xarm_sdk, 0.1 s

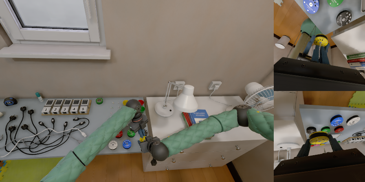R 523 248 916, 61 21 -77, -32 95 0, 59. L 535 263 966, -35 -29 -89, 64 -76 0, 5. Camera 166 377 1719, 70 -10 -70, -8 -99 7
right.set_servo_cartesian([523.3, 248.0, 916.1, 179.8, 39.9, -161.6])
right.set_gripper_position(455)
left.set_servo_cartesian([535.3, 263.1, 965.5, -180.0, 27.0, 40.1])
left.set_gripper_position(42)

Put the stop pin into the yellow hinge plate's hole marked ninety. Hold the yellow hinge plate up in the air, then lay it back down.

right.set_servo_cartesian([523.6, 248.8, 918.4, 179.9, 39.8, -162.1])
right.set_gripper_position(345)
left.set_servo_cartesian([533.0, 262.2, 958.9, -180.0, 27.0, 40.1])
left.set_gripper_position(0)
